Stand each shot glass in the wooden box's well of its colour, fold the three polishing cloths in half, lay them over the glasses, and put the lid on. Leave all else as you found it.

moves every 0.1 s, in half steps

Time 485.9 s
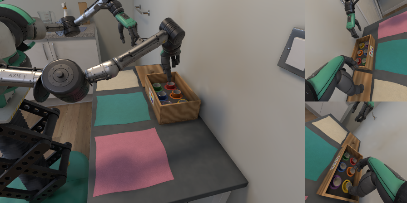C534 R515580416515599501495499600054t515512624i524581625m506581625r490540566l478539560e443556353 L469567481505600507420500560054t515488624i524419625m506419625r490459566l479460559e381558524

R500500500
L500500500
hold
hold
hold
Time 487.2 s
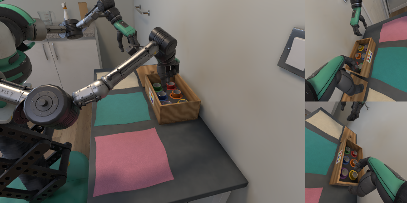C534 R511584400512599500517498599052t515513625i524580625m506580625r490540566l479539560e439564336 L469574463504600506413501549052t515487624i524420625m506420625r490460566l478460560e386561520

R480514429502528504500 L500526422496486500500
R480514429504526504500 L502526422498486500500
R482514431504526504500 L502526422498486500500
R482516431502528504500 L500526422498486500500e536508466
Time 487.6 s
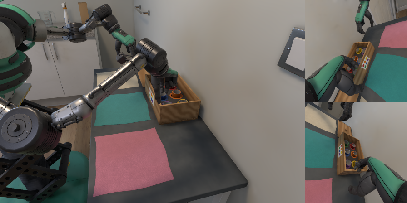C534 R507587385510600500536496593052t515513625i524580625m506580625r490540566l479539560e432569321 L470579446503600505408501540052t515487624i524420625m506420625r490460566l478460560e393564514

R482514429502528504500e461502436 L500526422496484500500e536506462
R482514429502528506500 L502526422496484500500
R482512429502528504500 L502526422498486500500
R480514431502528504500 L500528422498486500500
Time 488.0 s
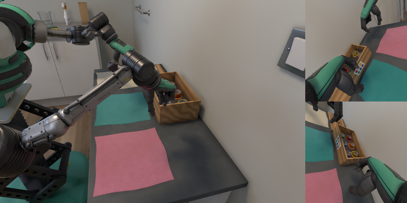C534 R503590370507600499555497584052t515513625i524580625m506580625r490540566l479539560e423570308 L470585430502600503405501530052t515487624i524420625m506420625r490460566l478460560e401566505

R480514431502526504500 L500526422498486500500
R482514431502526504500 L500526422496486500500
R482516431502526504500 L500528424496486500500
R479520433502526504500 L500528424498486500500
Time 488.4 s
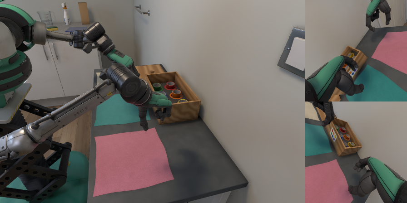C534 R498593356504600500570497571052t515513625i524580625m506580625r490540566l479539560e413567297 L470591414502600501402502520052t515487624i524420625m506420625r490460566l478460560e407568493

R477524437502526504500 L502530424498486500500e525504437
R475528441502524504500 L504534426498488500500
R471532444500520502500 L504538428498490500500
R469538448500518500500 L504542430498490500500
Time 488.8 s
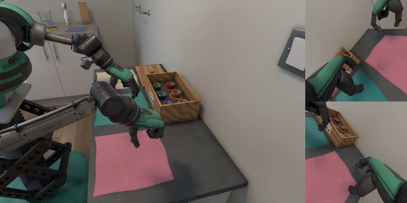C534 R493600344502600500581498559052t515513625i524580625m506580625r490540566l479539560e401559288 L471599398501600500401501511052t515487624i524420625m506420625r490460566l478460560e412570479

R468544452500516500500 L506544432500492500500
R468548456502514502500 L508544432500494500500e511496441
R470546460500512500500 L507544434500494500500e513478447
R474542467500512500500 L507542442498494498500e515468449
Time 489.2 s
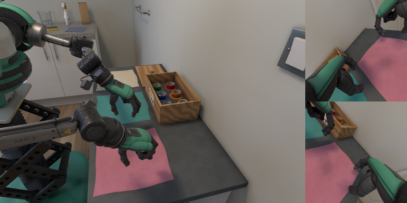C534 R486610335502600500586498550052t515513625i524580625m506580625r490540566l479539560e393545284 L472608384501600501400501506052t515487624i524420625m506420625r490460566l478460560e414569466

R481536477500508500500 L504538456498494498500e508474462
R487532485500504500500 L504536470e503492472
R492530494500502500500 L503532484e499506482
R496530498 L500532492500500500500
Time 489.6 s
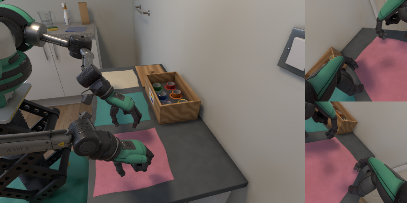C534 R484617332502600501588498547052t515513625i524580625m506580625r490540566l479539560e391541283 L473616378502600501400502504052t515487624i524420625m506420625r490460566l479460560e415567459

R500530500 L500532496
R500530498 L498532498
R500524500 L500526500
R500516500 L500520502
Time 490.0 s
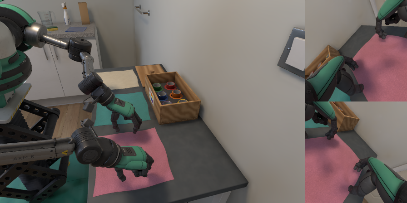C534 R484622332502600501588498547052t515513625i524580625m506580625r490540566l479539560e392544284 L473622378502600501400502503052t515487624i524420625m506420625r490460566l478460560e414570458

R500508500
hold
hold
R498500502 L500500500
R498502502 L500504500
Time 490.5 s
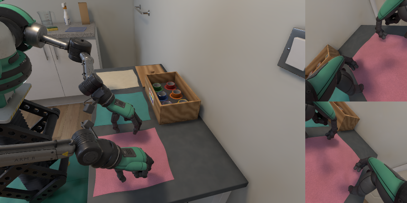C534 R484623332502600501588498547052t515513625i524580625m506580625r490540566l479539560e392545284 L473623378502600500400502504052t515487624i524420625m506420625r490460566l479460560e414570458

R500506502 L500508498
R500508502 L500510498
R500512500 L500512498
R500514500 L500514500
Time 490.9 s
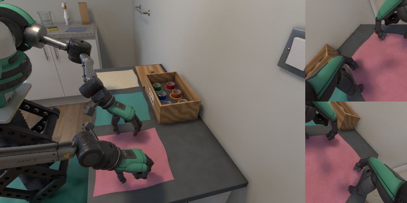C534 R484625332502600501588498547052t515513625i524580625m506580625r490540566l479539560e392546284 L473625378502600500400502504052t515487624i524420625m506420625r490460566l479460560e414571458

R500514502 L500514500
R500512502 L500512500
R500508502 L500510498
R500506500 L500508498
